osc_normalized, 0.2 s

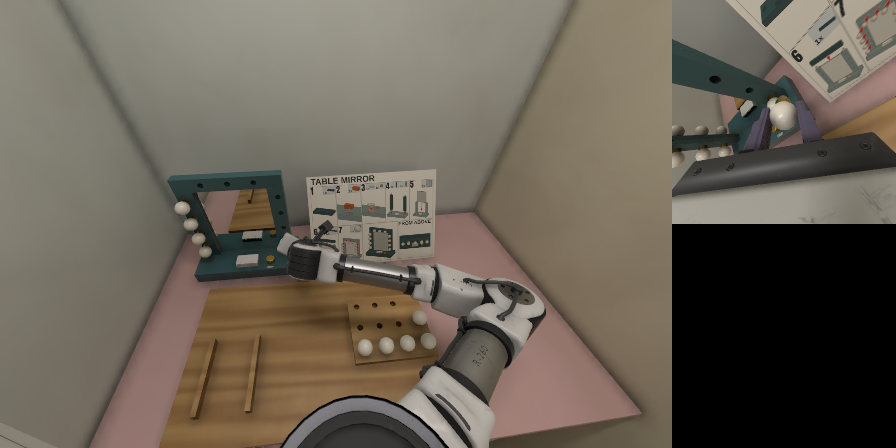R 690 249 150, 68 39 -62, 5 -87 -49, 34. Base. Head 15 42. Camera 251 22 670, 72 19 -67, 26 -97 0

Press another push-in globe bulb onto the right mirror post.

[-0.017, 0.129, -0.015, 0.052, -0.196, 0.022, 0.57, 0.000, 0.000, 0.000, 0.000, 0.000]
